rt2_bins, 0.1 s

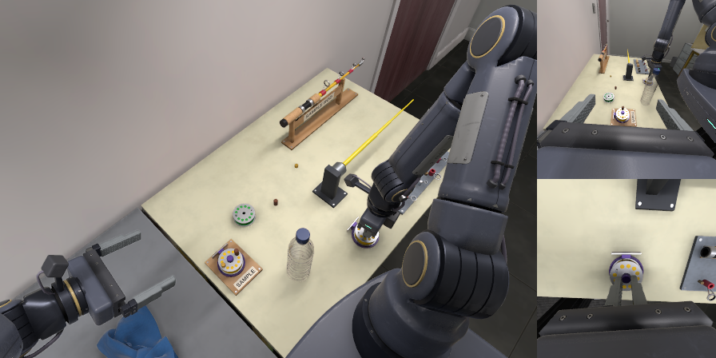R 231 -361 45, 0 0 -100, 12 -99 0, 15. L 456 87 277, -8 -93 -35, -100 8 2, 110. Base. Camera 122 108 882, 41 -40 -82, -73 -69 -2

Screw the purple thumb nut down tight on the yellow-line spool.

0 128 129 128 128 128 114 239 128 128 128 128 128 128 0 128 128 128
